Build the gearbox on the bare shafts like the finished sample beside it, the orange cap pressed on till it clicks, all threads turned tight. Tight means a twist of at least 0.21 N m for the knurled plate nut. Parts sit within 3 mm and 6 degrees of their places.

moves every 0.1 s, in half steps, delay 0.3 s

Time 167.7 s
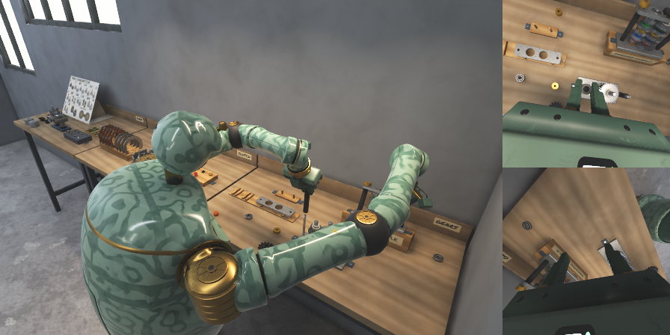C529 R599652429500600500413500451066e554607373 L543643467531586539578500437017e483607502

L497510497
L497524497
L497540497
L497554500
L497570500
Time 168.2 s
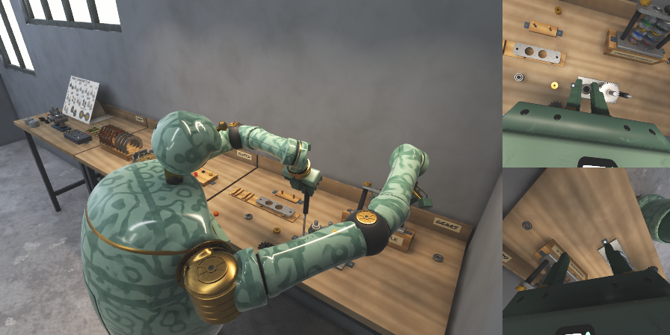C529 R599652429500600500413500451066e554607373 L543645466531587539578500437017e483608502

L499582498e498570501
L499584498e496574498
L497578500e493566498
L497560500
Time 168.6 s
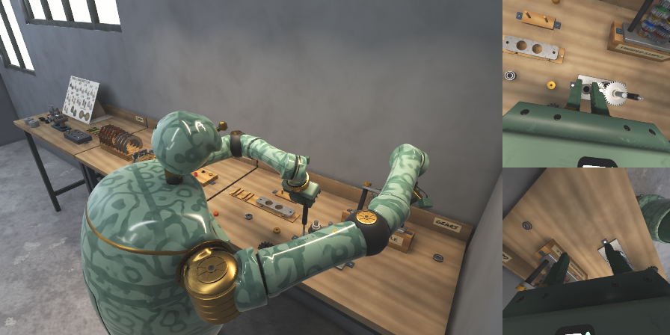C529 R599652429500600500413500451066e554607373 L543658466531587539578500437017e484616503

L499540498500500500510
L499520498500500500507
hold
hold
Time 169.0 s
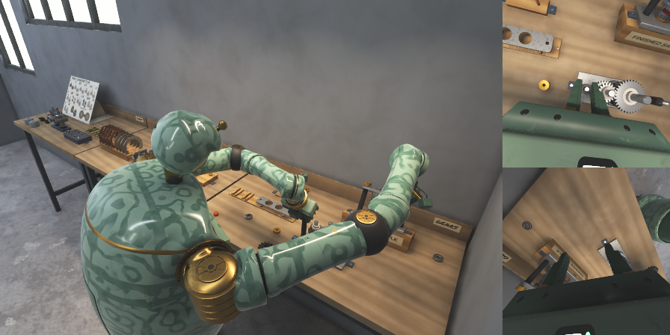C529 R599652429500600500413500451066e554607373 L543672466531586539578500437017e482630502

hold
hold
L491484489
L481470480
L474450472500502500500
